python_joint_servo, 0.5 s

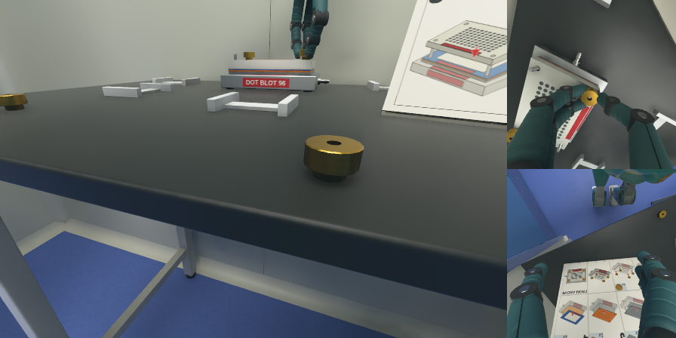R joints 160 80 -73 119 138 -107 -7, 330 -171 257, 0 0 -100, 0 100 0, 126, tips 0 -75 146, 12 74 147, -12 74 147. L joints 116 76 -64 90 -83 101 -90, 571 283 72, 1 1 -100, -68 -73 -1, 13, tips 0 15 144, 12 -16 146, -12 -14 145. Torso joints 288. Base. Head 40 25. Camera 156 59 51, 69 58 -42, 64 -77 0
right.servo_j([2.789, 1.398, -1.268, 2.078, 2.403, -1.872, -0.126])
right.gripper.move(0.126)
right.move_thumb(0.000, -0.075, 0.146)
right.move_index(0.012, 0.074, 0.147)
right.move_middle(-0.012, 0.074, 0.147)
left.servo_j([2.028, 1.326, -1.126, 1.578, -1.443, 1.762, -1.574])
left.gripper.move(0.013)
left.move_thumb(0.000, 0.015, 0.144)
left.move_index(0.012, -0.016, 0.146)
left.move_middle(-0.012, -0.014, 0.145)
torso.move(0.288)
base.move(0.000, 0.000, 0.000)
head.move(0.698, 0.437)

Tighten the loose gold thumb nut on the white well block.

left.servo_j([2.030, 1.326, -1.125, 1.578, -1.443, 1.764, -1.543])
left.gripper.move(0.020)
left.move_thumb(0.000, 0.020, 0.145)
left.move_index(0.012, -0.020, 0.147)
left.move_middle(-0.012, -0.018, 0.146)
